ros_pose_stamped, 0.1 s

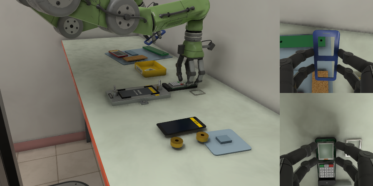R 593 -48 27, 0 0 -100, 0 -100 0, 35, tips 18 -25 146, 18 25 146, -18 26 146, -18 -26 147. L 602 317 115, 52 12 -85, 13 -99 -6, 41, tips 19 27 146, 18 -30 146, -18 -29 146, -18 28 146. Base. Camera 126 -783 353, 32 85 -41, 94 -34 1
right_pose: {position: {x: 0.5928, y: -0.0484, z: 0.0272}, orientation: {x: -1.000, y: -0.001, z: 0.000, w: 0.002}}
right_gripper: {position: 0.0347}
right_thumb: {thumb_x: 0.0185, thumb_y: -0.0253, thumb_z: 0.1465}
right_index: {index_x: 0.0184, index_y: 0.0253, index_z: 0.1463}
right_middle: {middle_x: -0.0184, middle_y: 0.0258, middle_z: 0.1465}
right_ring: {ring_x: -0.0184, ring_y: -0.0261, ring_z: 0.1466}
left_pose: {position: {x: 0.6019, y: 0.3167, z: 0.1153}, orientation: {x: -0.959, y: -0.057, z: -0.272, w: 0.047}}
left_gripper: {position: 0.0412}
left_thumb: {thumb_x: 0.0187, thumb_y: 0.0275, thumb_z: 0.1462}
left_index: {index_x: 0.0184, index_y: -0.0297, index_z: 0.1461}
left_middle: {middle_x: -0.0184, middle_y: -0.0294, middle_z: 0.1461}
left_ring: {ring_x: -0.0184, ring_y: 0.0278, ring_z: 0.1462}
base: {forward: 0.0000, left: 0.0000, turn_left: 0.000}

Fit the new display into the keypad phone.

right_pose: {position: {x: 0.5920, y: -0.0482, z: 0.0283}, orientation: {x: -1.000, y: -0.001, z: 0.000, w: 0.002}}
right_gripper: {position: 0.0345}
right_thumb: {thumb_x: 0.0185, thumb_y: -0.0256, thumb_z: 0.1465}
right_index: {index_x: 0.0184, index_y: 0.0261, index_z: 0.1462}
right_middle: {middle_x: -0.0184, middle_y: 0.0259, middle_z: 0.1463}
right_ring: {ring_x: -0.0184, ring_y: -0.0258, ring_z: 0.1465}
left_pose: {position: {x: 0.6019, y: 0.3166, z: 0.1154}, orientation: {x: -0.959, y: -0.057, z: -0.272, w: 0.047}}
left_gripper: {position: 0.0260}
left_thumb: {thumb_x: 0.0187, thumb_y: -0.0004, thumb_z: 0.1352}
left_index: {index_x: 0.0174, index_y: 0.0114, index_z: 0.1281}
left_middle: {middle_x: -0.0194, middle_y: 0.0115, middle_z: 0.1271}
left_ring: {ring_x: -0.0194, ring_y: -0.0103, ring_z: 0.1292}
base: {forward: -0.0001, left: -0.0001, turn_left: 0.000}
